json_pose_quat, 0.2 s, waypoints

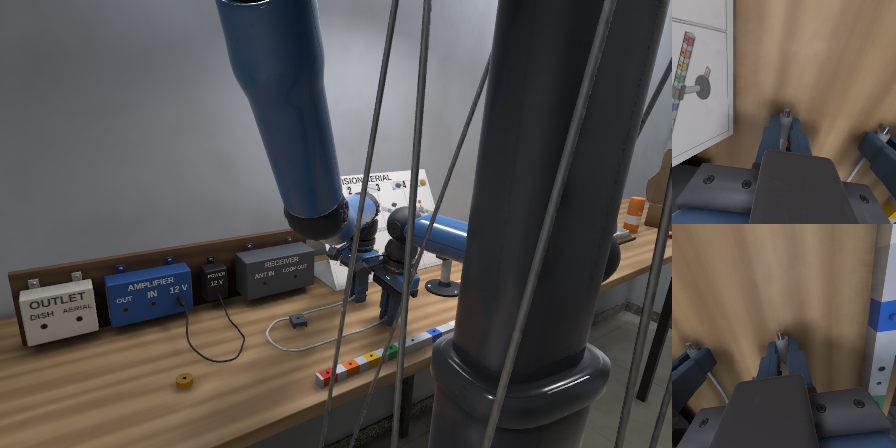R 317 -144 864, 12 1 -99, -99 -11 -12, 13. L 437 -131 862, 0 0 -100, -99 -11 0, 13. Base. Camera -369 349 1333, 85 -44 -30, -45 -89 4
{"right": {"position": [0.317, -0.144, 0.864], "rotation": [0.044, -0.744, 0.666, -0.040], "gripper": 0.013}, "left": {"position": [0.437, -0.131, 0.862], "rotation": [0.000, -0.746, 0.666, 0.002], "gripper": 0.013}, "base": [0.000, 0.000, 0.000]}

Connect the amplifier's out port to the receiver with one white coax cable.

{"right": {"position": [0.313, -0.130, 0.954], "gripper": 0.000}, "left": {"position": [0.437, -0.086, 0.952], "rotation": [0.000, -0.747, 0.664, 0.000], "gripper": 0.000}, "base": [0.000, 0.000, -0.001]}
